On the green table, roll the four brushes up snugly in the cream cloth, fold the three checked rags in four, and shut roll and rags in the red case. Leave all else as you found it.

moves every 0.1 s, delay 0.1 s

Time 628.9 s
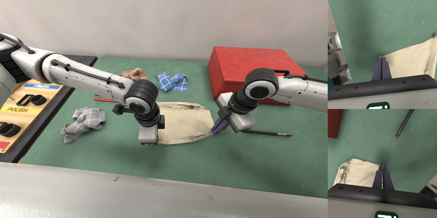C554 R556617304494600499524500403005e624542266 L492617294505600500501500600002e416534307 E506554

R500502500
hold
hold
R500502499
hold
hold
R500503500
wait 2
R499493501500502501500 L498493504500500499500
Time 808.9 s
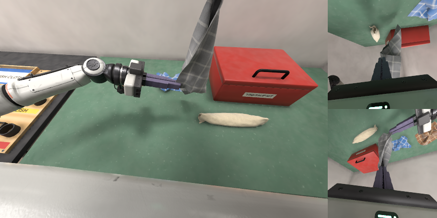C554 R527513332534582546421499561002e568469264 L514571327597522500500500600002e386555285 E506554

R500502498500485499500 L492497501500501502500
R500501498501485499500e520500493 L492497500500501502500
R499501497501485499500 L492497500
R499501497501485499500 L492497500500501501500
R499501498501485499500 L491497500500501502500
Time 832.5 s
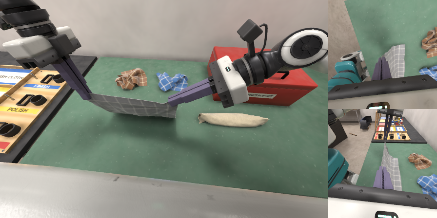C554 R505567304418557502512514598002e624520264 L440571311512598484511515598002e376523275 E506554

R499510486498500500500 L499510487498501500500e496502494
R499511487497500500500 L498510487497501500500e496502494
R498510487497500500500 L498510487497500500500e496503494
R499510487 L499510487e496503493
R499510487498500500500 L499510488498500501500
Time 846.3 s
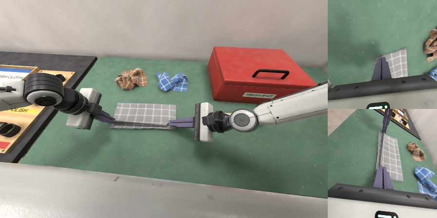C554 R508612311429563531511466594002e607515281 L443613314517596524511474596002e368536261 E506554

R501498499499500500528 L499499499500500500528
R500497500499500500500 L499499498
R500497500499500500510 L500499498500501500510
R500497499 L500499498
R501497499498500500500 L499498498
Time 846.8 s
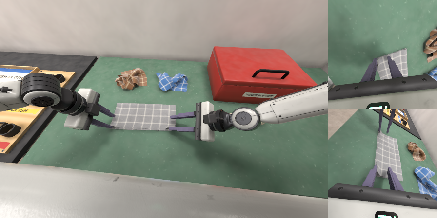C554 R508611311429563529511468594040e608514280 L442612314517596524511474596040e367536260 E506554

R502494499496500500500 L498493498499500500500
R504490500494500500500 L498487499
R505489500493500500500 L497485499498500500500
R504489499492500500500 L497485499
R504489499492500500500 L497485499498499500500
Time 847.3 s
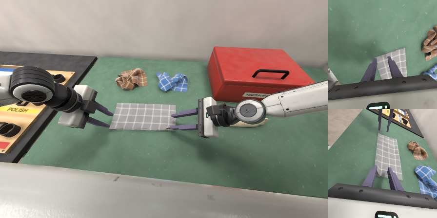C554 R510607310429566524510476597040e610511277 L441608313517596522512476596040e366535258 E506554

R504489499493500499500 L497485499
R504488499493501499500e504495493 L497485499498500501500
R504488499493500499500e505497493 L495484500
R503489501492500497500e498491497 L490481507497500500500
R499488502492500495503e490486502 L484478514495500500500
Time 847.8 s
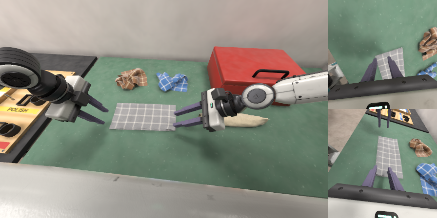C554 R512602310429569516511489599040e612508273 L440600312516597519511479597040e366533257 E506554

R498488504492500493500e488486504 L481477518495500501500
R499489504492500493504e488489505 L481476519495500501500
R499489504492499493500e489492505 L481476518495500501500
R499488503492499493500e489495506 L481476518495500501500
R499488503492500493500e491498506 L481477518495500501500
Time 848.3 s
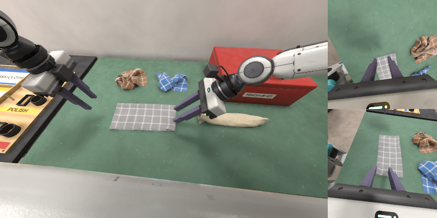C554 R512595311438579503510504599044e606501275 L429586321515598510511488599040e367531261 E506554

R499489503492500493500e491499507 L482478517495500501500
R499494502495500496500e494500505 L489487510
L496496504
R500499499500500500500
R500499500
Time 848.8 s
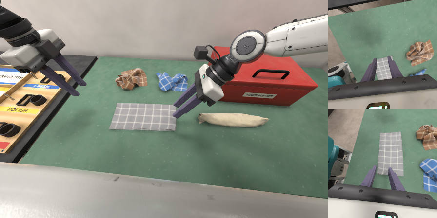C554 R511590312446584494511514598044e603501277 L422577328515599503511495599040e370528266 E506554

hold
hold
hold
R494502501502493498500e494506508
R487503503504486495500e486511516
R485504504505483494500e481512519 L500500500
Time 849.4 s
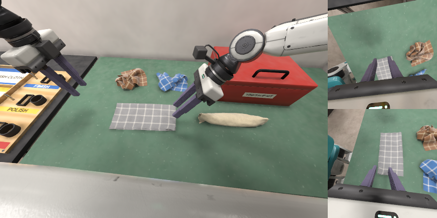C554 R510590313447585493507513599044e602501279 L422577328514599504511495599040e370528266 E506554

R486503504505483495500e480512518
R486503504504484495500
R486504505505484495500
R486504505505484494500
R486503504505484494500
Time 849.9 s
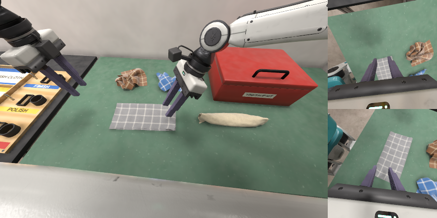C554 R502592315460591486476505597044e590506288 L422577328514599503511495599040e370528266 E506554

R486503504505484495500
R486503505505484495500
R486503505505484494500
R486503505505484494500
R486503506505484495500
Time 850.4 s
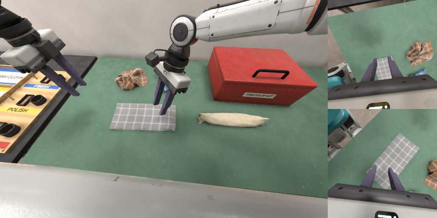C554 R495594317475596484448501585044e574507293 L422577328514599503511495599040e370528266 E506554

R486504505505484495500e470500503
R488506504505484496500
R491508503504485497500
R492510503504485498500
R492510503505485498500
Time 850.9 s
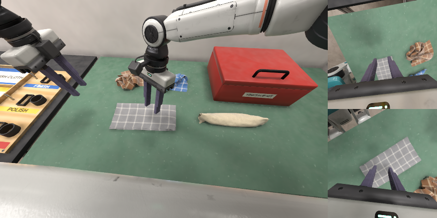C554 R488597320488598486424500565044e560509295 L422577328514599503511495599040e370528266 E506554

R491509502505485498500
R491509503504485498500
R491510503504485498500
R491510503504485498500
R491509503505485498500e487502498
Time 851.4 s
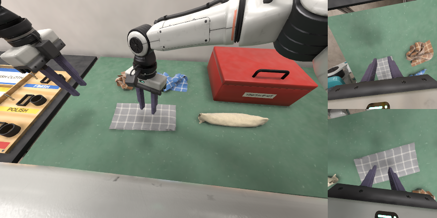C554 R483602321495600492409499541044e552513296 L422577328514599503511495599040e370528266 E506554

R491509503505485498500e486502498
R492509503504485498500e487505499
R492509503504486498500e488505499
R494511502503491499500e493505499
R497511501501495500500e496505500
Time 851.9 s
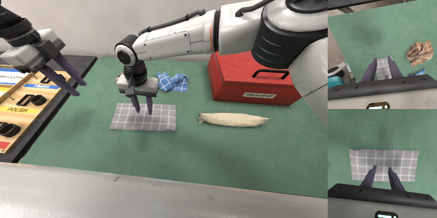C554 R478607323500600499401500513044e544516295 L422577328514599503511495599040e370528266 E506554

R498511500500497500500
R499512500500497500500
R499512500500497500500
R498510501500497501500
R499506500
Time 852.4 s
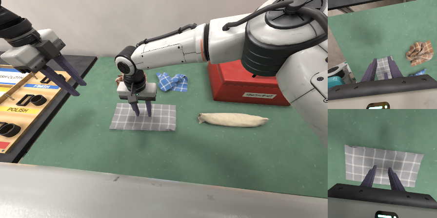C554 R477614323501600500400501506044e542520296 L422577328514599503511495599040e370528266 E506554

R500503500500500500500
R500500500
hold
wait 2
R500501500
hold
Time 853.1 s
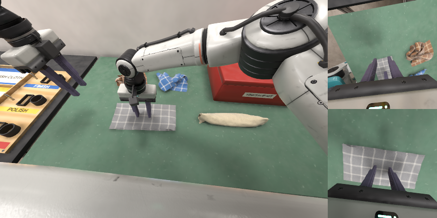C554 R477615323500600500400500504044e542521296 L422577328514599503511495599040e370528266 E506554

R500501500
R500502500
R500502500500500500495
hold
R500501500
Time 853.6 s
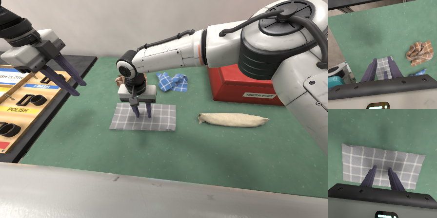C554 R477616323500600500400500504044e542522296 L422577328514599503511495599040e370528266 E506554

hold
R500502500
hold
R500501500500500500493
hold
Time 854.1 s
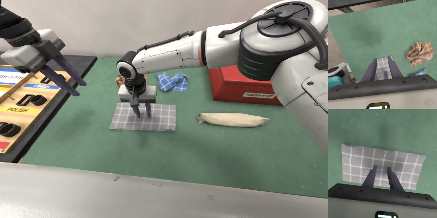C554 R477617323500600500400500504039e542522296 L422577328514599503511495599040e370528266 E506554

hold
R500501500
R500502500500500500494
hold
R500501500500500500497
hold
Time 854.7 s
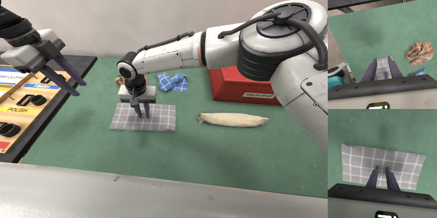C554 R477617323500600500400500504026e541522296 L422577328514599503511495599040e370528266 E506554

R500502500
hold
R500502500500500500494
hold
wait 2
R500503500500500500492
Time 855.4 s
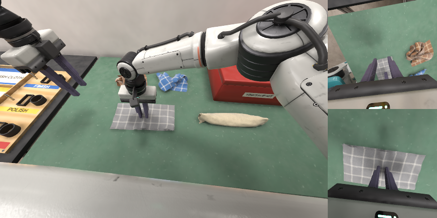C554 R477617323500600500400500504018e541522296 L422577328514599503511495599040e370528266 E506554

hold
R500502499
hold
R500502500500500500497
hold
hold
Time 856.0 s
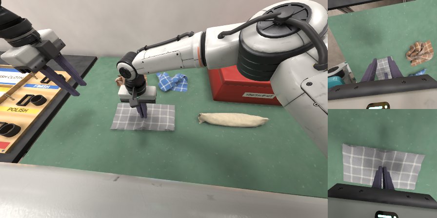C554 R477617323500600500400500504005e541522296 L422577328514599503511495599040e370528266 E506554

hold
R500503500
hold
R500502500500500500495
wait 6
R501503500
hold
hold
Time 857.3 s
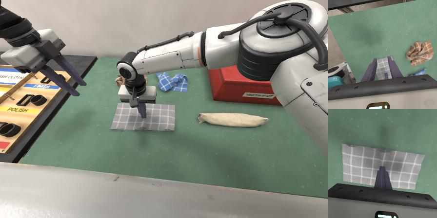C554 R477617323500600500400500505000e541522296 L422577328514599504511495599040e370528266 E506554

R500499500500500500510
R501497500
R501495500
R500494500499499500535
R500495500
hold
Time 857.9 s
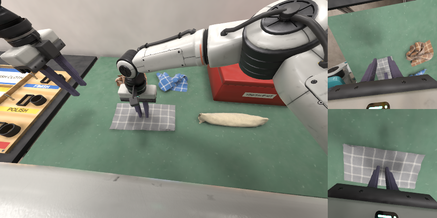C554 R477615323500600500400500504031e542521296 L422577328514599503511495599040e370528266 E506554

hold
R500500500500500500525
hold
R500499500
hold
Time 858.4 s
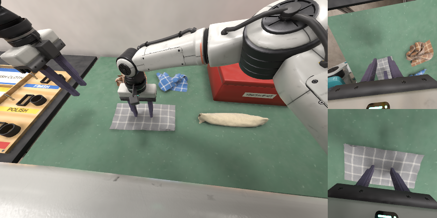C554 R477615323500600499400500504060e542521296 L422577328514599503511495599040e370528266 E506554

R500500500500500500525
R500500500
hold
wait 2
R500501500
R500503500
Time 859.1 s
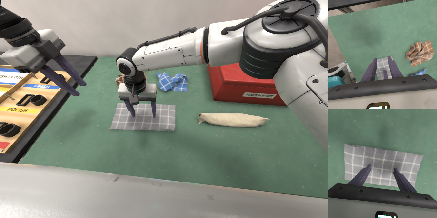C554 R477614323500600499400500504085e542521296 L422577328514599503511495599040e370528266 E506554

R500505500
R500504500
R500502500
hold
hold
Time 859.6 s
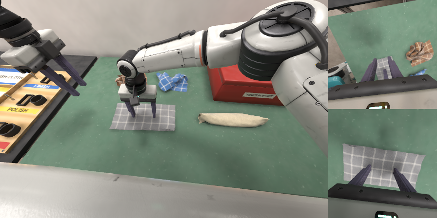C554 R477616323500600499400500504085e542522296 L422577328514599503511495599040e370528266 E506554

R500501500
R500502500
R500502500
R500502500
hold
R500501500
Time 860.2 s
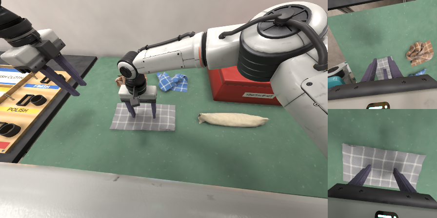C554 R477617323500600499400500504085e542523296 L422577328514599503511495599040e370528266 E506554

R500502500500500500493
hold
R500502500
R500503500
R500503499500500500495
hold
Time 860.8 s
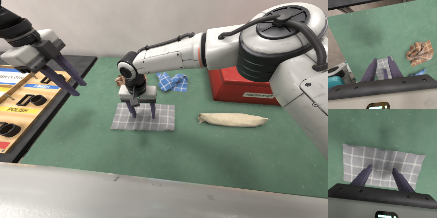C554 R477617323500600499400500504078e542523296 L422577328514599504511495599040e370528266 E506554

hold
R500502499500500500500
R500502500500500500495
R500503500
hold
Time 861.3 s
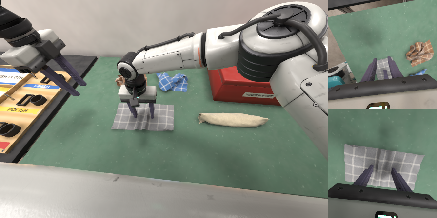C554 R477617323500600500400500504069e542523296 L422577328514599503511495599040e370528266 E506554

hold
R500503500500500500495
hold
R500502499
hold
R500503500500500500495
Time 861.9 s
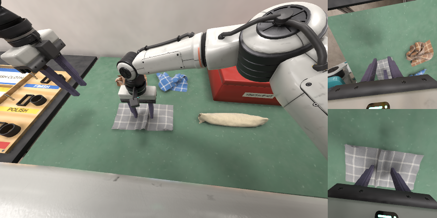C554 R477617323500600500400500504064e542523296 L422577328514599503511495599040e370528266 E506554

hold
hold
hold
R500503500499500500494
hold
R500503499500500500500
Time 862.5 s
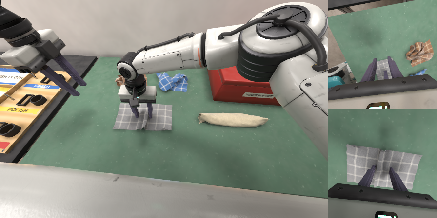C554 R477617323500600500400500504053e542523296 L422577328514599504511495599040e370528266 E506554

hold
R500503499500500500496
hold
hold
hold
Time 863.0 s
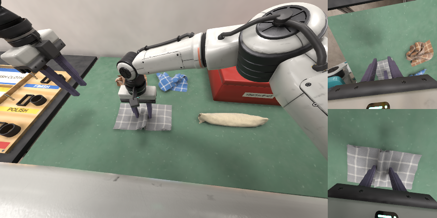C554 R477617323500600500400500504050e542523296 L422577328514599504511495599040e370528266 E506554

R501502500500500500494
hold
R500503500
hold
hold
hold
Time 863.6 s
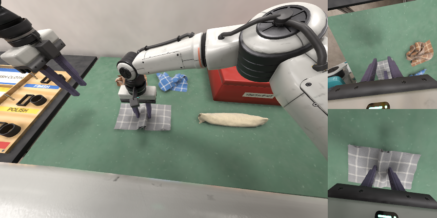C554 R477617323500600500400500504044e542523296 L422577328514599504511495599040e370528266 E506554

R500503500500500500494
hold
R500502500
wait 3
R501503499499500500495
hold
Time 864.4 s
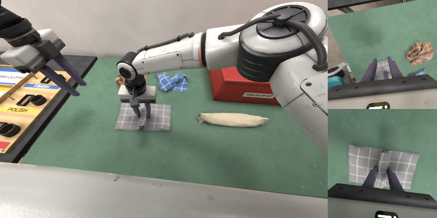C554 R477617323500600500400500504033e542523296 L422577328514599503511495599040e370528266 E506554

R500502499
hold
R500503500500500500494
hold
hold
hold
